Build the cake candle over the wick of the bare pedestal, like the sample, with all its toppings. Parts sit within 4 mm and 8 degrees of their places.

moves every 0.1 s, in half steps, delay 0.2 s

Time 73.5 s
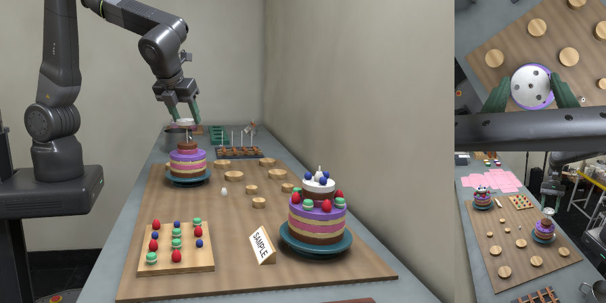C515 R474541495521585548591500459057e394439505

hold
hold
R500500500
hold
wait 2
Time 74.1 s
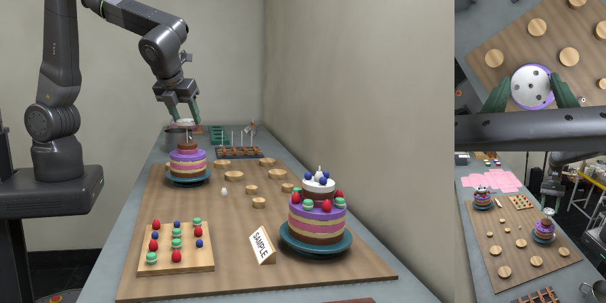C515 R474541494521585548591500459057e394439505

R500510502
R498520502
R498526502
R500528502
R500534502
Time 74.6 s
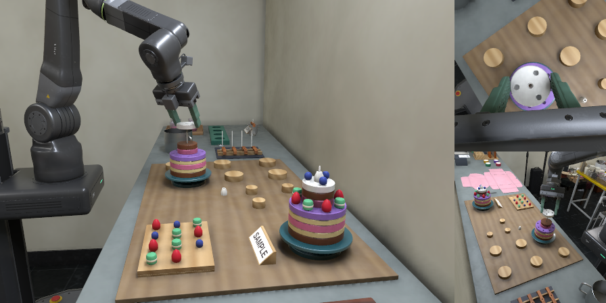C515 R474545494521585548591500460057e396440504

R498536500
R498532500
R498524502
R498512502
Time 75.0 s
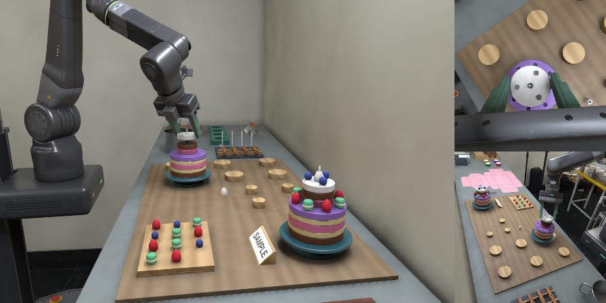C515 R475553494521585548591500459057e401441503

hold
hold
R498500502
R498500502500500500514
hold
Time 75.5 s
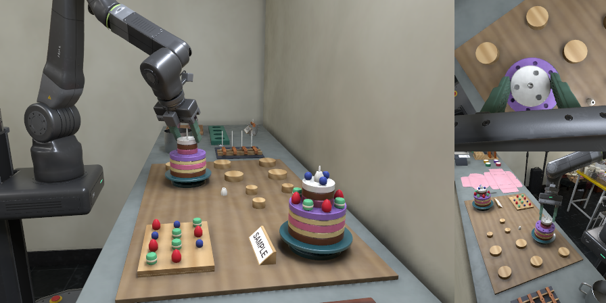C515 R474554494521585548591500459057e402442502

hold
hold
hold
hold
